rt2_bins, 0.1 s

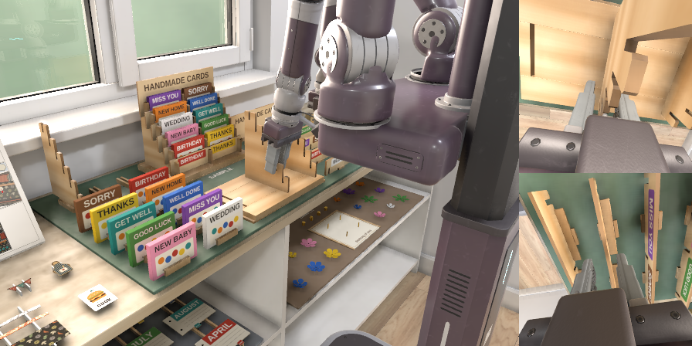R 361 -215 853, 0 -4 -100, 100 0 0, 30. L 327 59 848, 20 0 -98, 0 -100 0, 29. Base. Camera -298 857 1289, 59 -69 -42, -76 -65 1

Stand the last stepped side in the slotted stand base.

0 128 128 128 128 128 128 173 126 128 144 130 135 128 178 128 128 128
